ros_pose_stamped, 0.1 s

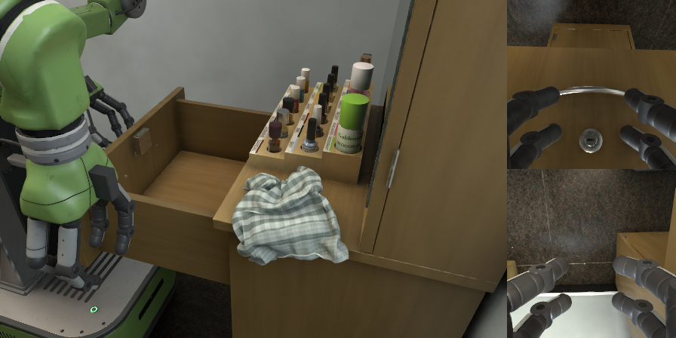R 453 -362 211, 0 0 -100, 0 100 0, 37, tips 19 -27 147, 18 27 147, -18 26 147, -18 -27 146. L 220 3 121, 57 0 -82, 0 100 0, 54, tips 19 35 147, 18 -35 146, -18 -35 146, -18 35 147. Base. Camera 725 -613 564, -24 78 -57, 95 30 1
right_pose: {position: {x: 0.4528, y: -0.3617, z: 0.2113}, orientation: {x: 0.000, y: -1.000, z: 0.000, w: 0.001}}
right_gripper: {position: 0.0374}
right_thumb: {thumb_x: 0.0187, thumb_y: -0.0268, thumb_z: 0.1466}
right_index: {index_x: 0.0184, index_y: 0.0266, index_z: 0.1468}
right_middle: {middle_x: -0.0184, middle_y: 0.0262, middle_z: 0.1467}
right_ring: {ring_x: -0.0184, ring_y: -0.0267, ring_z: 0.1465}
left_pose: {position: {x: 0.2198, y: 0.0032, z: 0.1206}, orientation: {x: -0.002, y: 0.954, z: 0.002, w: 0.299}}
left_gripper: {position: 0.0542}
left_thumb: {thumb_x: 0.0187, thumb_y: 0.0351, thumb_z: 0.1466}
left_index: {index_x: 0.0184, index_y: -0.0350, index_z: 0.1464}
left_middle: {middle_x: -0.0184, middle_y: -0.0347, middle_z: 0.1464}
left_ring: {ring_x: -0.0184, ring_y: 0.0348, ring_z: 0.1467}
base: {forward: 0.0000, left: 0.0000, turn_left: 0.000}

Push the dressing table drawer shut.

right_pose: {position: {x: 0.4527, y: -0.3618, z: 0.2112}, orientation: {x: 0.000, y: -1.000, z: -0.001, w: 0.002}}
right_gripper: {position: 0.0375}
right_thumb: {thumb_x: 0.0187, thumb_y: -0.0272, thumb_z: 0.1467}
right_index: {index_x: 0.0184, index_y: 0.0266, index_z: 0.1469}
right_middle: {middle_x: -0.0184, middle_y: 0.0258, middle_z: 0.1462}
right_ring: {ring_x: -0.0184, ring_y: -0.0268, ring_z: 0.1464}
left_pose: {position: {x: 0.2456, y: 0.0035, z: 0.1208}, orientation: {x: -0.003, y: 0.954, z: 0.001, w: 0.299}}
left_gripper: {position: 0.0545}
left_thumb: {thumb_x: 0.0187, thumb_y: 0.0359, thumb_z: 0.1467}
left_index: {index_x: 0.0184, index_y: -0.0358, index_z: 0.1461}
left_middle: {middle_x: -0.0184, middle_y: -0.0347, middle_z: 0.1465}
left_ring: {ring_x: -0.0184, ring_y: 0.0345, ring_z: 0.1465}
base: {forward: 0.0000, left: 0.0001, turn_left: 0.000}
